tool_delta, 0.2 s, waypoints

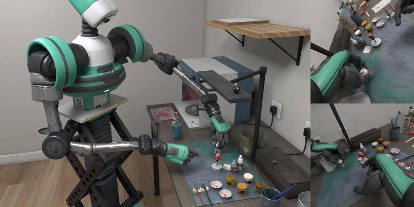R 114 632 1006, 42 59 69, 86 -4 -50, 39, tips 15 10 125, 15 84 125, 6 44 74, -10 40 66, -22 39 60. L 271 660 1112, 0 100 -2, -43 2 90, 15, tips 18 -30 124, 25 -60 126, 5 -60 122, -10 -43 56, -22 -42 51. Camera 708, -2 37 93, 100 4 0

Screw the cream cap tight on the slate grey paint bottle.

R500500500500500500501t500500500i500500500m500500499r500500500l500499499 L500500500500500500501t500501500i500499500m500499500r500500500l500500500
